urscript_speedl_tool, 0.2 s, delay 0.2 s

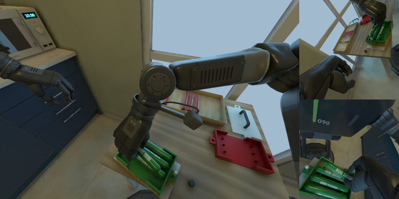R -29 334 125, 7 99 13, -66 14 -74, 5, tips 15 33 124, 16 62 125, 7 45 63, -10 42 56, -22 42 51. L -319 279 274, 0 100 0, -91 0 -41, 17, tips 15 -31 124, 21 -63 125, 4 -63 126, -13 -63 122, -28 -66 109. Base. Head -3 35. Camera 1271, 1 70 72, 100 -1 0

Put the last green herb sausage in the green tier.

speedl(in_tool([0.016, 0.042, 0.069, 0.04, 0.01, -0.18]), a=5) # right
rq_move(255) # right
set_thumb([0.000, 0.000, 0.000]) # right
set_index([0.000, 0.000, 0.000]) # right
set_middle([0.000, 0.000, 0.000]) # right
set_ring([0.000, 0.000, 0.000]) # right
set_little([0.000, 0.000, 0.000]) # right
speedl(in_tool([0.000, 0.000, 0.000, 0.00, 0.00, 0.00]), a=5) # left
rq_move(210) # left
set_thumb([0.000, 0.000, 0.000]) # left
set_index([0.000, 0.000, 0.000]) # left
set_middle([0.000, 0.000, 0.000]) # left
set_ring([0.000, 0.000, 0.000]) # left
set_little([0.000, 0.000, 0.000]) # left
set_base([0.000, 0.000, 0.00])
set_head([0.00, 0.00])
